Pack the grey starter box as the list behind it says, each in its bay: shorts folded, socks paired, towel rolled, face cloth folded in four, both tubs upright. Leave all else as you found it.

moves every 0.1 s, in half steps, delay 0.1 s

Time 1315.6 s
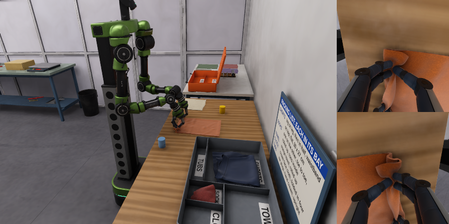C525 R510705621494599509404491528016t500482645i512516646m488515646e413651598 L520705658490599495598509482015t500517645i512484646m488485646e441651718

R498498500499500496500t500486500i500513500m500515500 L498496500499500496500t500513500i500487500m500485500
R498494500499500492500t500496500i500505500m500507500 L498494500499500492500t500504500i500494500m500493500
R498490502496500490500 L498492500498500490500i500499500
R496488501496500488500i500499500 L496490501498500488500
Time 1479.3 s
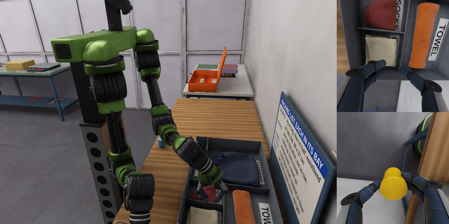C525 R474675356500600500503500600038t500471645i512525646m488529646e442657445 L536671409510599498597490477030t500524645i512477647m488477646e488632495

R498474502e501476496 L498474502e502474498
R498456502e501460496 L498456502e500458498
R498442502t500519494i500489497m500482495e503450493 L498442502e502448498
R498438502e503448491 L498438502e502446498
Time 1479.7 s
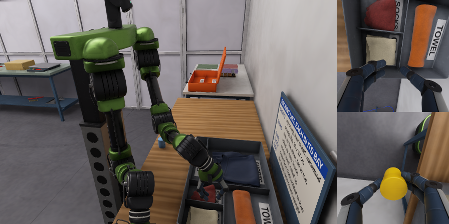C525 R474670356500600500503500600038t500471645i512525646m488529646e443651445 L537665409510599498597490477030t500524645i512477647m488477646e488626495

R498440502e503450493 L498440502e502446498
R498446502e501450496 L498448502e502448498
R500448502e501450496 L498448502e500448498
R500450502e502450498 L498450502e500448498
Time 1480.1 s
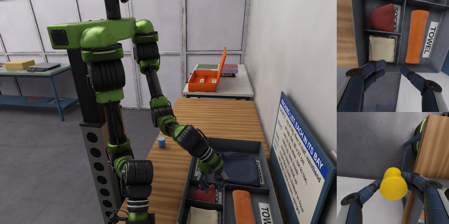C525 R474660356500600500503500600038t500472645i512525646m488529646e443642444 L537655409510599498597490477030t500524645i512477647m488477646e488617495

R498450502e502450498 L498450502e500448500
R499460504e498450502 L499460504e500450500
R499474504e499464504 L499474504e500464500
hold
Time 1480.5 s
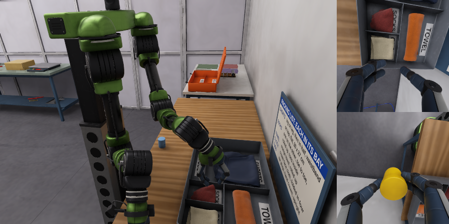C525 R474652356500600500503500600038t500472645i512525646m488529646e442634445 L537647409510599498597490477030t500524645i512477647m488477646e488609495

R498496502
hold
hold
hold
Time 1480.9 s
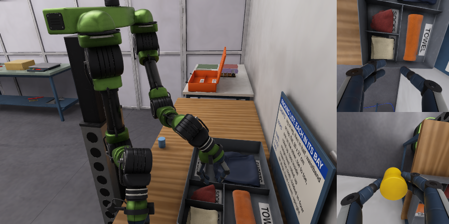C525 R474651356500600500503500600038t500472645i512525646m488529646e442633445 L537647409510599498597490477030t500524645i512477647m488477646e488608495

hold
B495502500
B484506500
B472510501
B461514502
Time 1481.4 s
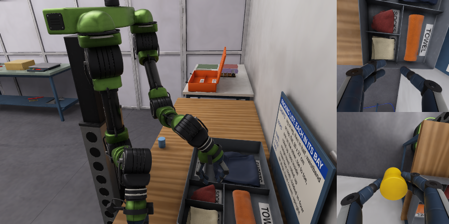C525 R471652358499600500503500600038t500472645i512525646m488529646e437633449 L534648411510600498597490477030t500524645i512477647m488477646e482609499

R487492510500500498500 B451517502
B445520501
B443521501
B443520502
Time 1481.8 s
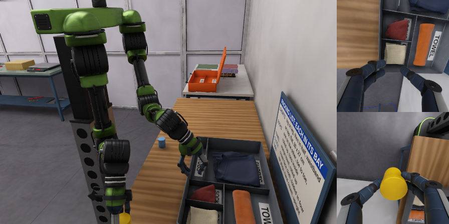C525 R451651373500600500502500600038t500472645i512525646m488529646e417633463 L513646425510599498597489477030t500524645i512477647m488477646e462609513

B447518502
B454516501
B463514501
B474510501
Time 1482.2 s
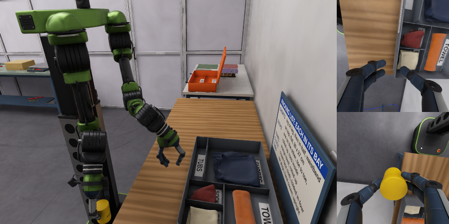C525 R432651385500600500502500600038t500472645i512525646m488529646e399633475 L494646438510599498597489478030t500524645i512477647m488477646e444608525

B487505500
hold
hold
hold
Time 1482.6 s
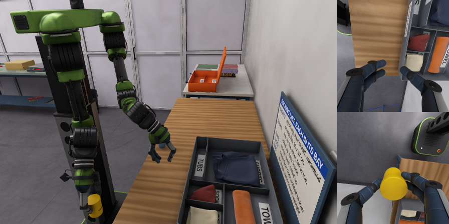C525 R428651389501600500502500600038t500472645i512525646m488529646e396633477 L490646442510599498597489478030t500524645i512477647m488477646e441608527

hold
hold
hold
hold
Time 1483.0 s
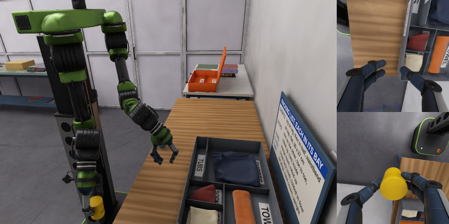C525 R428651388500600500502500600038t500472645i512525646m488529646e396633477 L491647441510599498597490478030t500524645i512477647m488477646e441609528

hold
hold
hold
hold
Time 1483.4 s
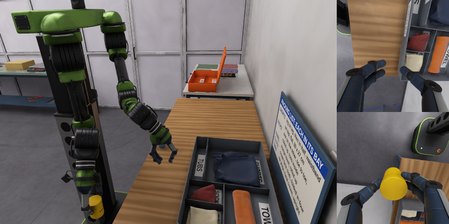C525 R428651388500600500502500600038t500472645i512525646m488529646e396633477 L491647441510599498597490478030t500524645i512477647m488477646e441608527

R499498506 L497498507t500501500i500499500m500499500
R510500513 L497500519500498500500t500510500i500490500m500491500
R528504522 L497502535t500518500i500482500m500482500
R550508537 L497506557500496500500t500521500i500479500m500479500
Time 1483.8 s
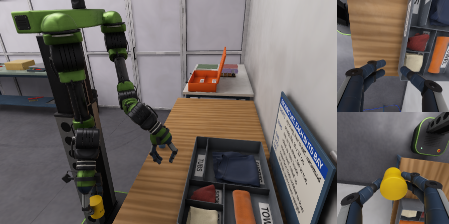C525 R430651389500600500502500600038t500472645i512525646m488529646e396633477 L490647443510599498597490478039t500529645i512473647m488473647e440610529

R567512550500502500500 L498510575500494502500
R582516560 L496514592500492502500
R591518567500502500500 L496514602500490502500
R596518568500502500500 L495516608500490502500
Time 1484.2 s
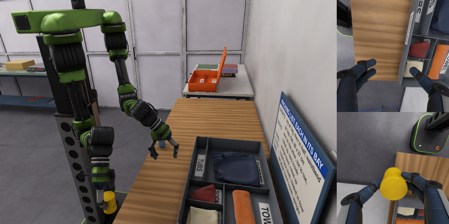C525 R442654398500600500502500600038t500472645i512525646m488529646e396633479 L490649456509600498598490482074t500546645i512455647m488455647e438619541

R598518570 L495516610500490502500i500499500
R598518568500504498500 L495516608500490502500
R598520570 L495514610502490502500
R598520570 L495514608502490502500
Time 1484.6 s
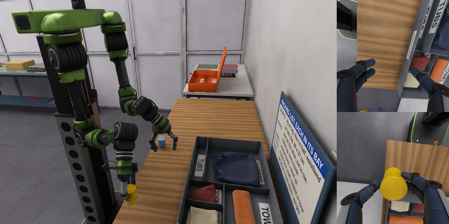C525 R460658410500600499504501600038t500472645i512525646m488529646e398633478 L490652475508600498599491488075t500547645i512454647m488454647e435626556

R598518572502502500500 L495516610502490502500
R595516574502504500500 L495516608500490502500
R589516579 L495516608500492502500
R584516586500504498500 L497516608500492502500
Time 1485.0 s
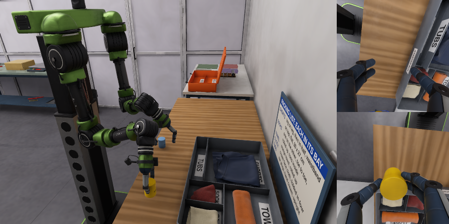C525 R477662422499600500506500600038t500472645i512525646m488529646e406632476 L489655494507600499600493494076t500547645i512454647m488454647e430631570

R579514591500506498500 L495516610502490502500
R577512593500506498500 L495516610502490502500
R575512593502506500500 L495516608502490502500
R575512593502506500500 L493518608500490502500
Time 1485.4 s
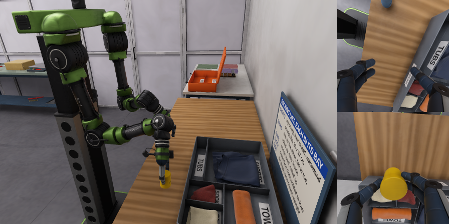C525 R492664438500600499509501600038t500472645i512525646m488529646e414631476 L488658514506600500600494500076t500547645i512454647m488454647e423633584

R575512593502508500500 L490518607501488504500
R578512595 L486520607501486504500
R575512593502506500500 L484522606501486504500
R575512593500506498500 L482524604501486504500
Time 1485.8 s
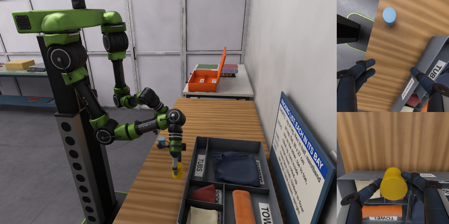C525 R506667455500600500513500599038t500472645i512525646m488529646e426628479 L487661533504600500600496507076t500547645i512454647m488454647e413633597

R575512593500508498500 L482526604501486504500
R575512593502508498500 L482528602501486504500
R575512592502508500500 L483532600500486502500
R568512588502506500500 L485544583500490502500
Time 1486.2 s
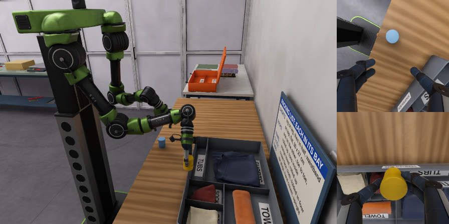C525 R520670472500600499518501598038t500472645i512525646m488529646e439622484 L484666551501600500599499516076t500547645i512454647m488454647e400630605

R559512582502506500500 L486554565500492502500
R545510566500506498500 L490554542
R532508548500506498500 L492546526
R516504528 L496528511
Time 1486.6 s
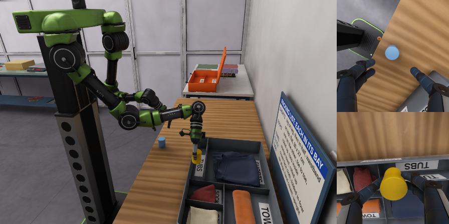C525 R530672486500600499522501598038t500472645i512525646m488529646e450615490 L482675563500600500598500520076t500547645i512454647m488454647e392627606

hold
R500498502502500500500
hold
hold
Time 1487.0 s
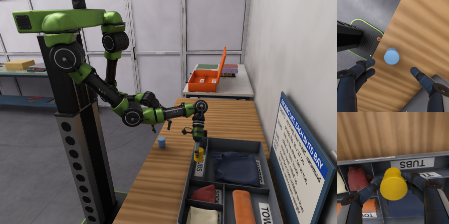C525 R532673488500600500523500597038t500472645i512525646m488529646e451614491 L482678563500600500598500520076t500547645i512454647m488454647e392627607

hold
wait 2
R496500499 L497498496
hold
hold
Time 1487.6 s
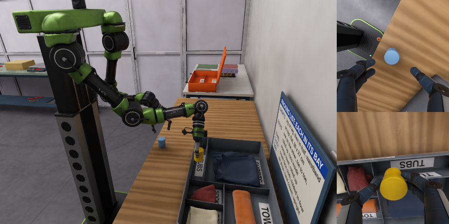C525 R532673488500600500523500597038t500472645i512525646m488529646e451614491 L482678563500600500598500520076t500547645i512454647m488454647e392627607

R498498498m500483496
hold
hold
R496506499 L494512503
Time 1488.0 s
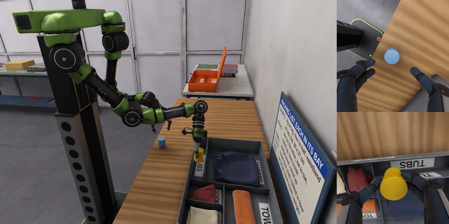C525 R532673488500600500523500597038t500472645i512526646m488529646e451614490 L482678563500600500598500520076t500547645i512454647m488454647e392627607

R494516501 L491524505
R492524501 L489532506
R492526501 L491532505
R494532501 L492530503
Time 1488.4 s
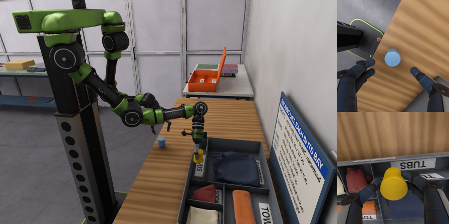C525 R531676488500600500523500597038t500472645i512526646m488529646e450614491 L481682564500600500598500520076t500547645i512454647m488454647e391626607

R496540499 L494528503
R498544498 L496526501
R498544498 L498524500
R498544500 L498524498
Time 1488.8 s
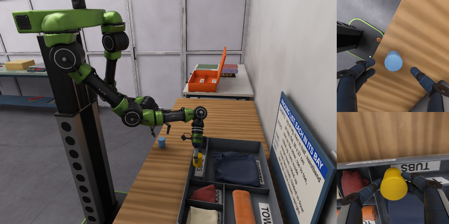C525 R531683488500600500523500597038t500472645i512526646m488529646e451613491 L480687564500600500598500520076t500547645i512454647m488454647e390626608

R498546500 L500524498
R498546500 L498524498
R498544498 L498524500
R498536498 L498524500
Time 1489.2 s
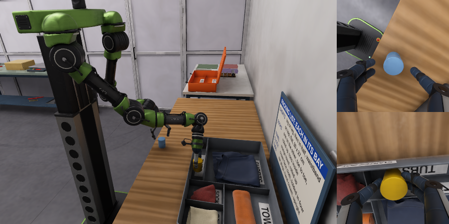C525 R531692488500600500523500597038t500472645i512526646m488529646e454611491 L480692564500600500598500520076t500547645i512454647m488454647e391626607

R496528499 L498524500
R498522500 L498524498
R498518500 L498524498
R498516500 L498524498
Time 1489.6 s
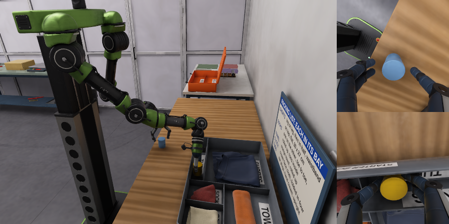C525 R531697488500600500523500597038t500472645i512526646m488529646e456609492 L480697564500600500598500520076t500547645i512454647m488454647e391627607

R498512498 L498524500
R498506498 L498516500
hold
hold
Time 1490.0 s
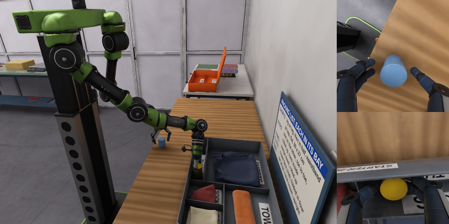C525 R531699488500600500523500597038t500472645i512526646m488529646e457608492 L480700565500600500598500520076t500547645i512454647m488454647e392627607

hold
Rt500514496i500491498m500486497 Lt500496500i500504500m500504500
Rt500505499i500497499m500495499 L498500500t500488500i500512500m500512500
Rt500499500i500501500m500501500 L498498502t500488500m500512500
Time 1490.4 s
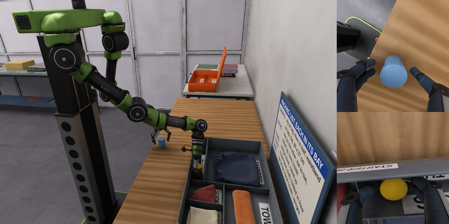C525 R531699488500600500523500597039t500471645i512526646m488530646e457608492 L480700565500600500598500520068t500543645i512458647m488458647e392627607

R498498500t500498500i500502500m500502500 L499498504t500488500i500512500m500512500
Rt500497500i500503500m500503500 Lt500488500i500512500m500512500
Rt500496500i500504500m500504500 Lt500496500i500503500m500503500
Rt500488500i500513500m500511500 Lt500488497i500509498m500509498
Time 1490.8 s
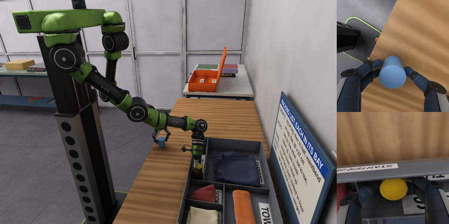C525 R531699488500600500523500597046t500468645i512529646m488533646e457608492 L480700565500600500598500520043t500531646i512471647m488470647e391627606

Rt500490500m500508500 Lt500480494i500514496m500516496
Ri500509500 Lt500475491i500518494m500521494
Lt500478492i500515496
Ri500502501 Li500516496m500523494
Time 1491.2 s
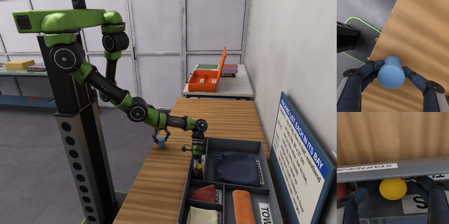C525 R531699488500600500523500597064t500458645i512540646m488540646e457608492 L480700565500600500598500520038t500527644i512474646m488469647e391627606

Lt500480493i500515496
Lt500480494m500522494
Lt500481494i500514496
Lm500521494
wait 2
R498482498 L498484498t500482495i500513497m500520495
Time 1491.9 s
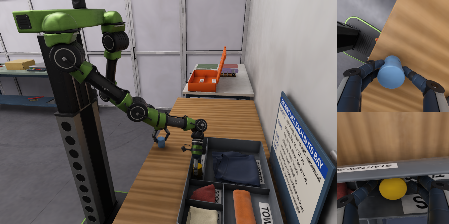C525 R531699488500600500523500597065t500458645i512541647m488540646e457608492 L480700565500600500598500520038t500527644i512474646m488469647e391627606

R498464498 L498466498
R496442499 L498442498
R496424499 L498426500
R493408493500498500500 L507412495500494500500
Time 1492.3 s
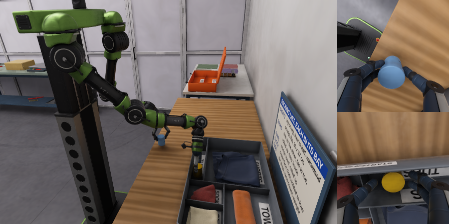C525 R531691488500600500523500597065t500458645i512541647m488540646e453612491 L480692565500600500598500520038t500528645i512475646m488470647e390626607

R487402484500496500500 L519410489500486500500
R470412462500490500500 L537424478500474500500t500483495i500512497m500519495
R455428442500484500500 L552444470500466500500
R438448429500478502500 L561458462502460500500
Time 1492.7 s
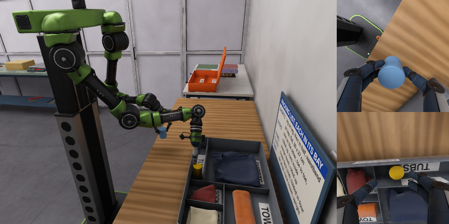C525 R527675483501600500518500598065t500458645i512541647m488540646e444619488 L486678562500600499594500533022t500519643i512482644m488478645e397629603

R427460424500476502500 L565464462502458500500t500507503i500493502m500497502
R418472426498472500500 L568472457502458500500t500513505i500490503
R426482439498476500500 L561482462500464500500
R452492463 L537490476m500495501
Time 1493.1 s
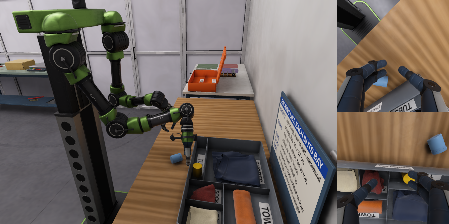C525 R514669470500600500502500600065t500458645i512541647m488540646e429627483 L498673555500600500583500555031t500524645i512476646m488477646e413633593

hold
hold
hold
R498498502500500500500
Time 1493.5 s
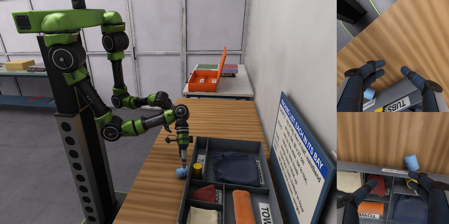C525 R512669468500600500500500600065t500458645i512541647m488540646e427627482 L500673554500600500581500558034t500526646i512475646m488475647e415633592

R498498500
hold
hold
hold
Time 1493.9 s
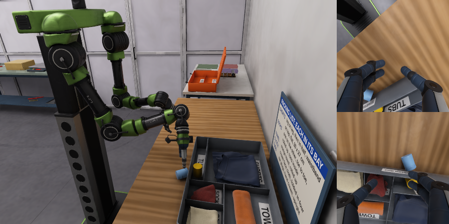C525 R512669468500600500500500600065t500458645i512541647m488540646e427627482 L500673554500600500581500558034t500526646i512475646m488475647e415633592

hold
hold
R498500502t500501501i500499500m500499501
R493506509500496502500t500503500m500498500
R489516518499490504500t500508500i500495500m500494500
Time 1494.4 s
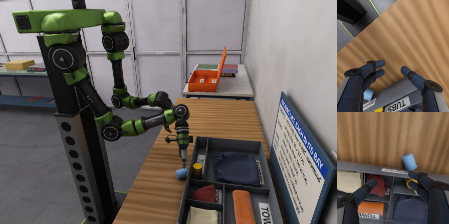C525 R512669468500600500500500600065t500458645i512541647m488540647e427627482 L500673554500600500581500558034t500526646i512475646m488475647e415633592

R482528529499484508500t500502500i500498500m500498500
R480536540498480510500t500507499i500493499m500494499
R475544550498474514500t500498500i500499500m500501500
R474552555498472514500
